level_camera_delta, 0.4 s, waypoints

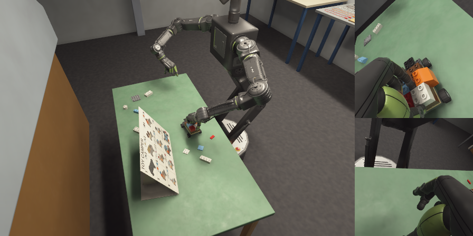R -94 898 1429, -1 100 0, 90 1 -43, 73, tips 15 -4 125, 20 98 127, 3 71 119, -10 40 66, -22 39 60. L 65 956 910, -2 100 0, 41 1 -91, 15, tips 16 -26 124, 16 -67 125, 7 -45 62, -10 -43 56, -22 -42 51. Base. Camera 1773, -3 69 72, 100 5 0

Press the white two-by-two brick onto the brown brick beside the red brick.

R500500500500500500523t500492498i504508498m503535506r500500500l500500500 L500500500500500500485t502476493i503523492m500500500r500500500l501500500 B500500500
